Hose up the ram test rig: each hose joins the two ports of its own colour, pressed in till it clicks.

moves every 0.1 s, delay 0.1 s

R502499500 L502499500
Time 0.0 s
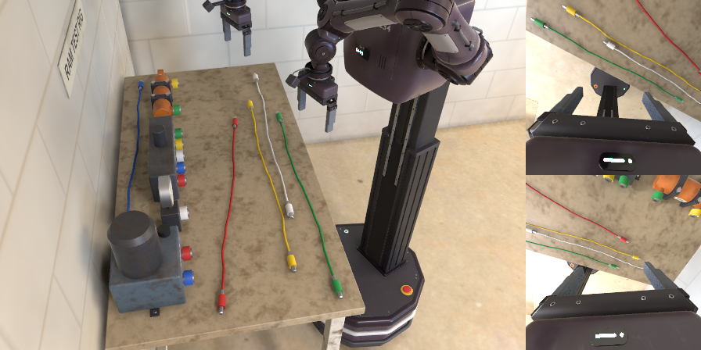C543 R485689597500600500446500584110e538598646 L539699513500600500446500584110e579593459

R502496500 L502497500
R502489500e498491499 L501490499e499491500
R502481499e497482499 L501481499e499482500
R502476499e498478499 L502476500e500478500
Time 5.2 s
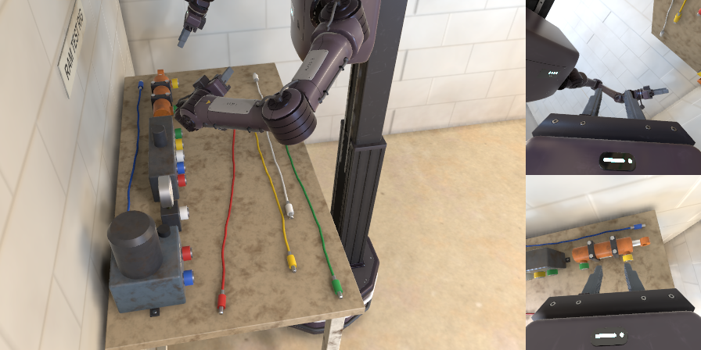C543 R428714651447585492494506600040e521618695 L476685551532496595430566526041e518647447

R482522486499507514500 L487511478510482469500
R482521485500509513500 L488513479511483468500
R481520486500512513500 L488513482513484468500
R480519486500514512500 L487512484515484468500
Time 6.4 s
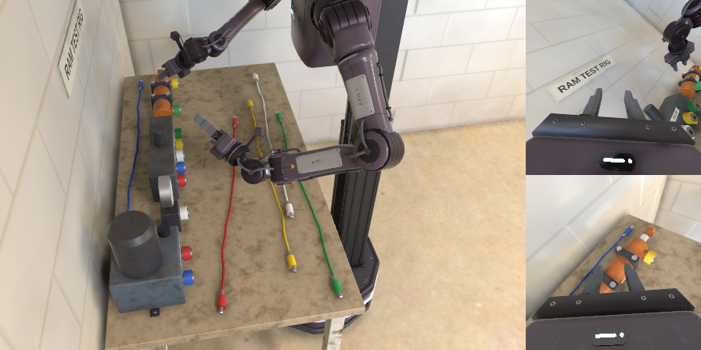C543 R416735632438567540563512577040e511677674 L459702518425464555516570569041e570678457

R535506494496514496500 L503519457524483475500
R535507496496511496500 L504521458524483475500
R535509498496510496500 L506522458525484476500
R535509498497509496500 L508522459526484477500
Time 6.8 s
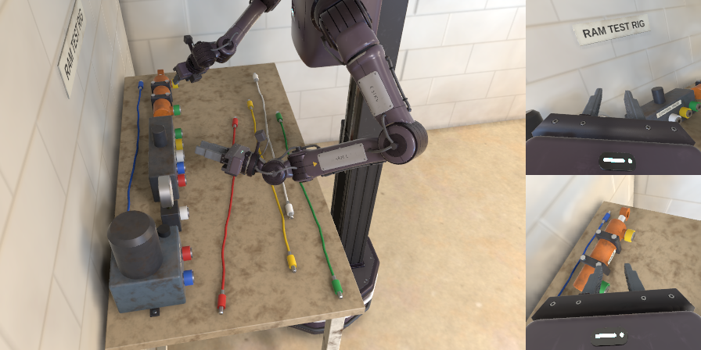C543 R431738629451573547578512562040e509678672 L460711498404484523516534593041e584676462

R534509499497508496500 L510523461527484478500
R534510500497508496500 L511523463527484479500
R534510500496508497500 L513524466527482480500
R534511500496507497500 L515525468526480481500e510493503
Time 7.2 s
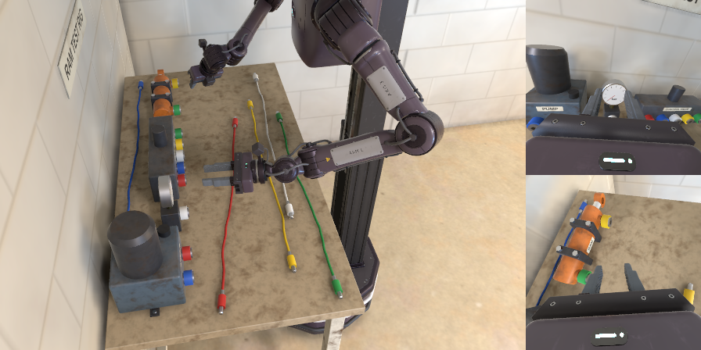C543 R446743628462578549586510551040e512678673 L464722481401513497496491599041e593672464

R535511500496507496500 L518527469524478481500e509495503
R534511501496507496500 L521528469523477482500
R534511501497507496500 L526528469521474482500
R534511501497507496500 L531528469518472482500
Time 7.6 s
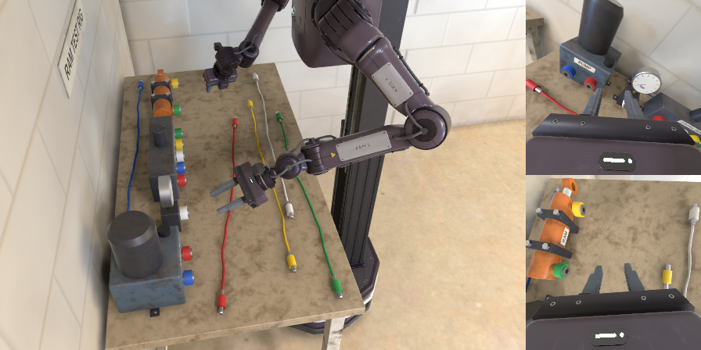C543 R461748629471583547591508541040e518679675 L473734467414545475457463582041e598669466

R534511501496507496500 L537528471515471482500
R534511501496507496500 L543527474513469482500
R534511501496507497500 L549526479511468482500e504512520
R534510502497508497500 L553525484509469481500e502512520
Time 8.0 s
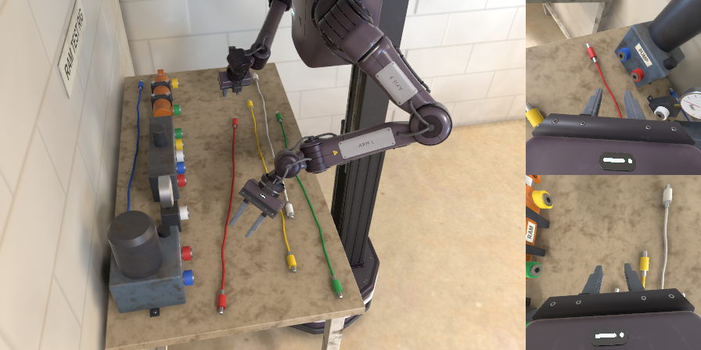C543 R476753629482587545595504530040e524679676 L490746454447572456417465543041e602672474

R532509502497508496500 L556523492509470481500e501514522
R529509502497507497500 L557520501509471481500e501514523
R526507502498505498500 L551515507509475482500e499513520
R521504501499504498500 L540511510507480486500e498510516
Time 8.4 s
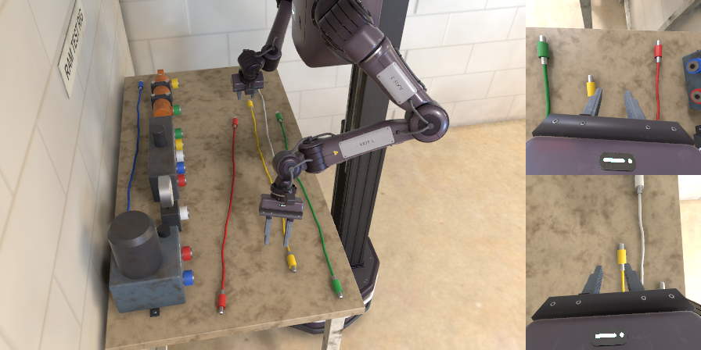C543 R490757630491590543598501519040e531680677 L514756452491588453401489498041e603678483

R512502501 L522506508504489492500e498506509
L507502503
L501500500
hold
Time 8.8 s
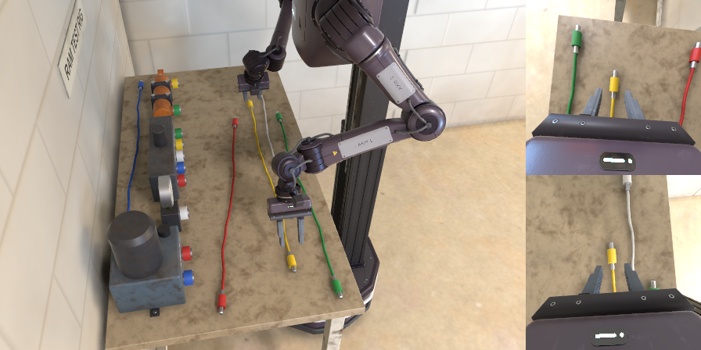C543 R494758630493590542599500517040e533679678 L522758454506590458401499484041e603680488

R500501501 L500501500
R499509504499501500500 L500508497
R498518508 L501517494
R498524512 L501523491501500499500
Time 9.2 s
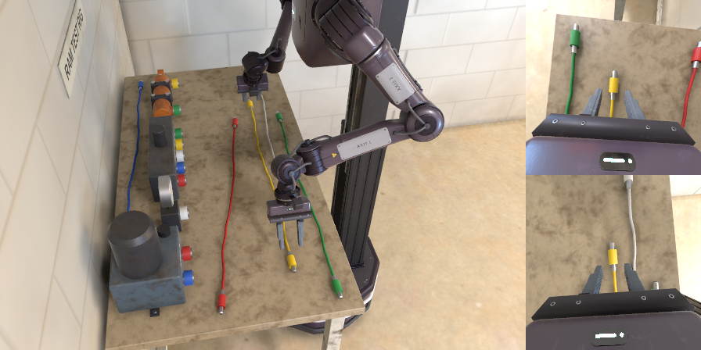C543 R493761631494591541599500516040e535680677 L522761453506590458401500484041e602681488

R497525514 L501525490
R498521512 L501521492
R499515508 L501514494
R500507504 L501506497
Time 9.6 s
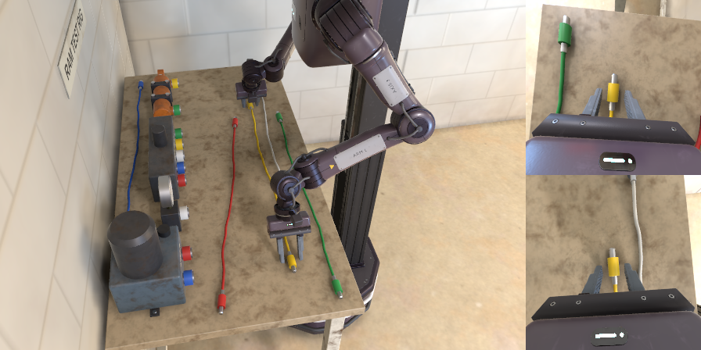C543 R492771636494591542599499516040e548686669 L522771449508591459401501484041e598686492

hold
hold
R500500500500500500460 L501500501500500500460
hold
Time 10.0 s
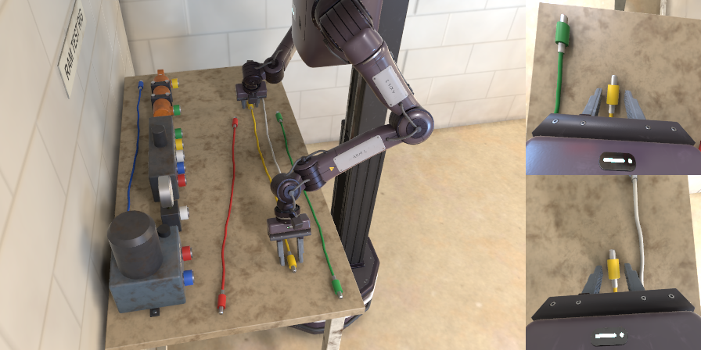C543 R492772637494591542599500516040e550687667 L522772449507591459401501484041e598686493

hold
hold
hold
hold
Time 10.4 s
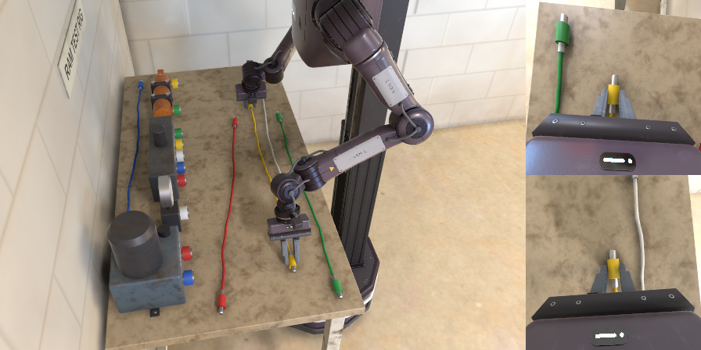C543 R492772637494591542599500516019e550687667 L522772449507591459401501484019e598687493

R501498500 L501497500
R501487498 L500487502
R501476496 L500476505
R501472495 L500472506
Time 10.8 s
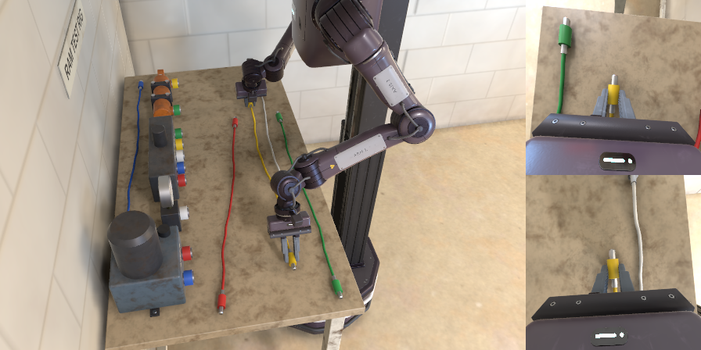C543 R492768636494591542599500516018e548686669 L522768449507591459401501484019e599686493

R502474496 L500473506
R502484498 L500483503
L501495501
R501499499
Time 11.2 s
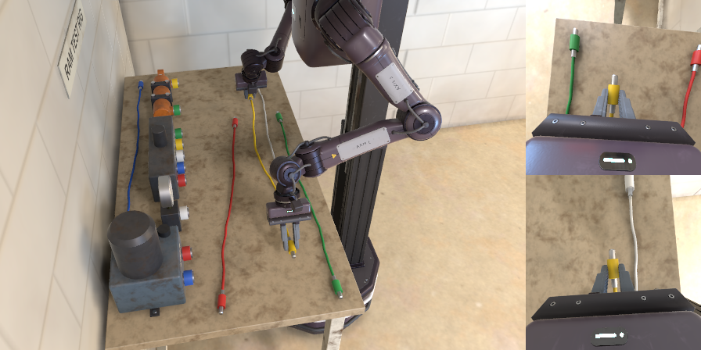C543 R492759635494591542599500516018e539680677 L522759451507591459401501484019e602683492

hold
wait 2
R502500501
L501499501
hold
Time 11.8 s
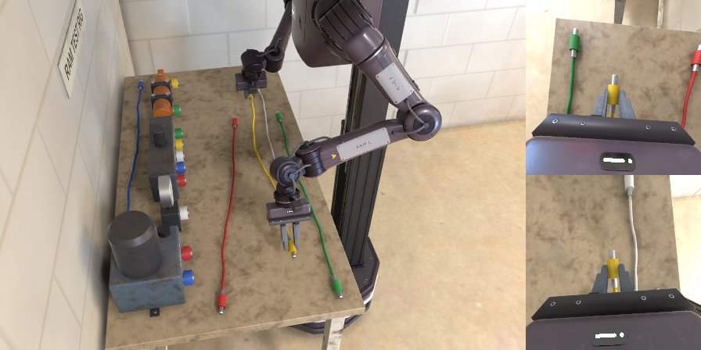C543 R492759635494591542599500516018e539680677 L522760451508591459401501484019e601683491

hold
hold
R496496503500497501500 L494496510500504501500
R490492506501493501500 L487492521500509501500
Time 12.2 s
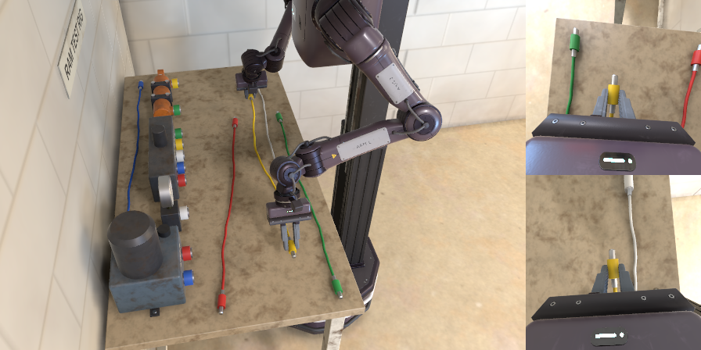C543 R492759635493591542599500516018e539680677 L521759452507591459401501485019e602683491

R486490508501489501500 L480489532500512500500
R482489510501486501500 L475487539500515500500
R480488512502484501500 L473486542500516500500
R479489512502483501500 L473486543501517500500
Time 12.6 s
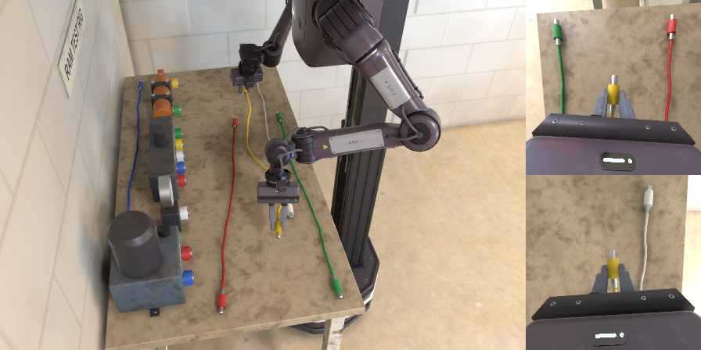C543 R485755639485590541594501534018e540678679 L512754467498590457400500505019e597678475

R479491512501483501500 L473488545501517500500
R481492512502483501500 L474490546501517500500
R481493513502483501500 L476493546501517500500
R481495513502483501500 L476496548501517500500
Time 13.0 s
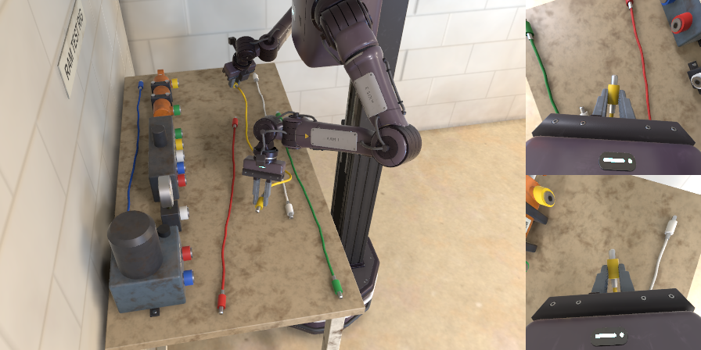C543 R475751644473588538582500558018e551678677 L500749486488591459405501531019e580676459

R482497513501484501500 L476499549501517501500
R482497513500484501500 L477501550501517501500
R483499513500483500500 L478503550501517500500
R483500513500483499500 L478503549501517500500
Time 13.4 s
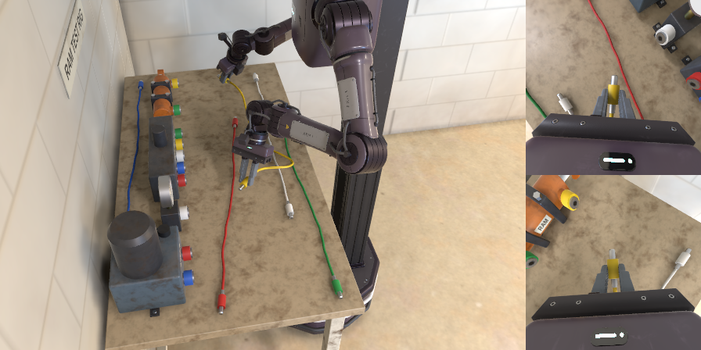C543 R467750650464588531565500576018e569684661 L489749507477590464416500554019e561682458

R484501513499483499500 L478503550501516500500
R485502512499483499500 L478503549501516500500
R485503512499483499500 L479503549501517500500
R485504512499483498500e478517481 L480503549500517500500
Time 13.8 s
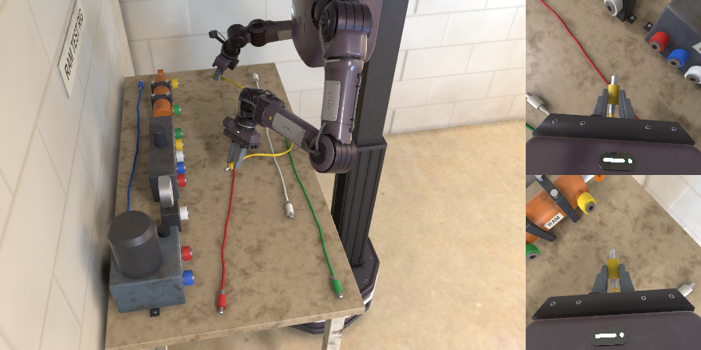C543 R459751656459589521543499590018e572691642 L479751529469591472432500574019e546690467

R486504511499483498500e473515490 L480503549500517500500
R486503512499484498500e470513497 L479503549501517500500
R485504511499483498500 L479503548501516500500
R483505510499483498500 L479504547501516500500
